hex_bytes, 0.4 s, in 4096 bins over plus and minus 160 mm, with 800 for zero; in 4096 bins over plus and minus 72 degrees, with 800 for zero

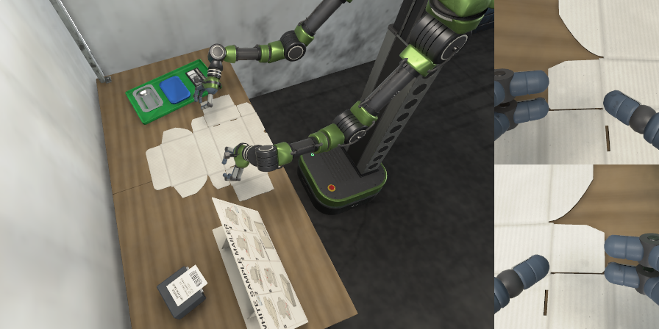R -266 1014 930, -55 75 -37, -44 12 89, 40, tips 0 -29 129, 12 28 131, -12 28 131. L -139 1015 590, -66 75 -8, -25 -12 96, 39, tips 0 28 129, 12 -28 131, -12 -28 131. Base. Camera 1114, -4 86 52, 100 5 0

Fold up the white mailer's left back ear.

6BC89DA6881C71E823AEF8008008008008008008008008006BB73FA5F7EC7277DEB03800800800800800800800800800800800800
